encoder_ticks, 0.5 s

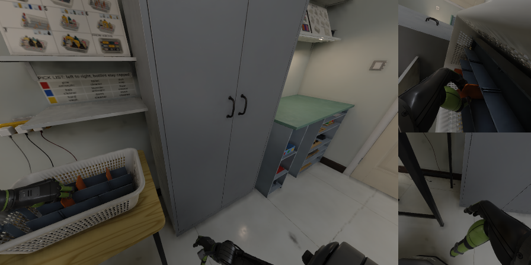R joints -8 29 -32 86 12 -27 61, 349 -173 443, 0 46 -89, 96 -24 -13, 96, tips 15 -10 124, 21 99 126, 4 103 125, -13 104 121, -28 103 103. L joints 57 33 -27 55 89 -73 -101, 657 267 809, 53 -13 -83, 1 99 -15, 14, tips 15 -33 124, 24 -62 125, 7 -63 125, -10 -42 58, -22 -41 52. Torso joints 291. Base. Head -29 29. Camera 101 -43 1287, 77 -42 -48, -48 -88 0
1952,2381,1686,3029,2180,1744,2737,96,15,-10,124,21,99,126,4,103,125,-13,104,121,-28,103,103,2691,2422,1736,2671,3056,1212,901,14,15,-33,124,24,-62,125,7,-63,125,-10,-42,58,-22,-41,52,291,0,0,2048,1723,2373

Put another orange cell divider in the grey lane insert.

1952,2381,1686,3029,2180,1744,2737,96,15,-10,124,21,104,125,4,104,126,-13,104,121,-28,103,103,2714,2434,1738,2702,3052,1188,945,18,15,-31,124,24,-64,125,6,-63,125,-10,-41,64,-22,-39,56,291,0,0,2048,1723,2373
